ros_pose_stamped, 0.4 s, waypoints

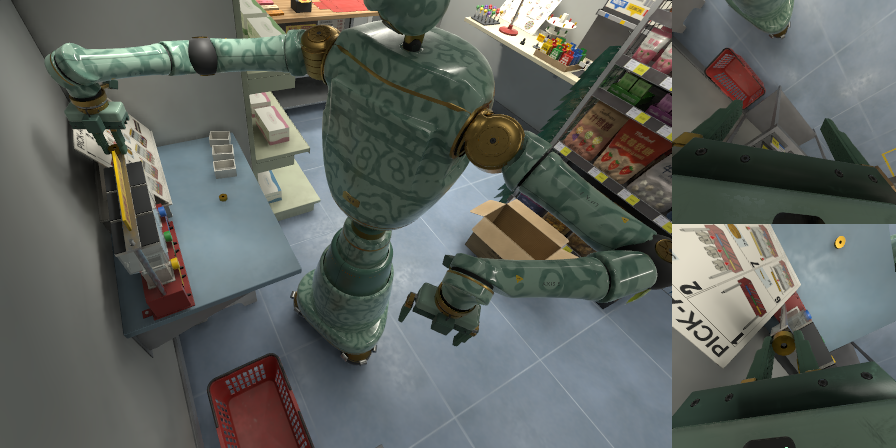R 525 -494 1094, 0 1 -100, -78 63 0, 28. L 295 357 1025, 0 -1 -100, -34 94 -1, 110. Base. Camera 679 347 1680, -52 -37 -77, -68 73 10
right_pose: {position: {x: 0.5254, y: -0.4936, z: 1.0936}, orientation: {x: -0.432, y: 0.902, z: 0.002, w: 0.003}}
right_gripper: {position: 0.0281}
left_pose: {position: {x: 0.2952, y: 0.3573, z: 1.0248}, orientation: {x: 0.174, y: -0.985, z: 0.003, w: 0.001}}
left_gripper: {position: 0.1100}
base: {forward: 0.0000, left: 0.0000, turn_left: 0.000}

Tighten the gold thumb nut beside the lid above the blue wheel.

right_pose: {position: {x: 0.5259, y: -0.4936, z: 1.0932}, orientation: {x: -0.005, y: 1.000, z: 0.002, w: -0.003}}
right_gripper: {position: 0.0201}
